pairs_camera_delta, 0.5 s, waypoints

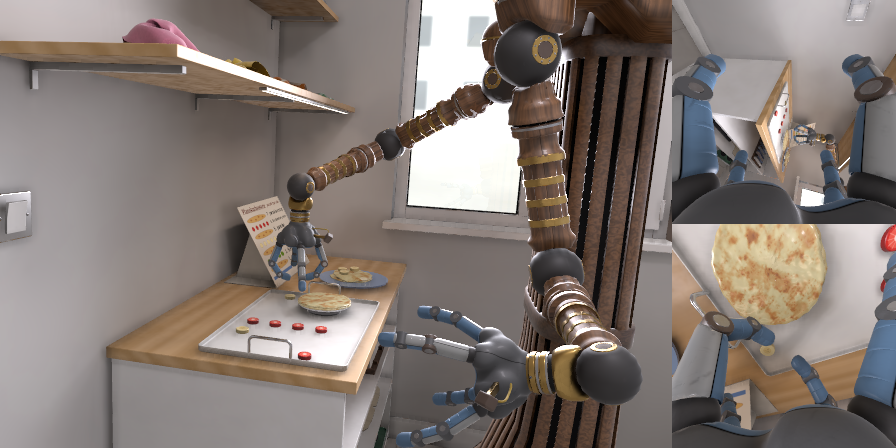R -116 168 1651, -5 99 16, -99 -2 -16, 41, tips 0 -30 163, 145 0 158, 0 30 163, -146 0 157. L 132 241 891, -85 13 52, -48 -61 -63, 195, tips 0 110 179, 110 0 179, 0 -110 179, -110 0 179. Base. Camera 512, 5 -99 -16

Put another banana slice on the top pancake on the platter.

R: position x=-86 y=+24 z=-176 rotation rx=+1.3 ry=-22.6 rz=-3.1 grip=+1 thumb thumb_x=+0 thumb_y=-1 thumb_z=+0 index index_x=+0 index_y=+0 index_z=+0 middle middle_x=+0 middle_y=+0 middle_z=+0 ring ring_x=+0 ring_y=+0 ring_z=+1 | L: position x=+0 y=+1 z=-1 rotation rx=+0.1 ry=+0.0 rz=+0.1 middle middle_x=+0 middle_y=+0 middle_z=+0 | base forward=+0 left=+0 turn_left=+0.0
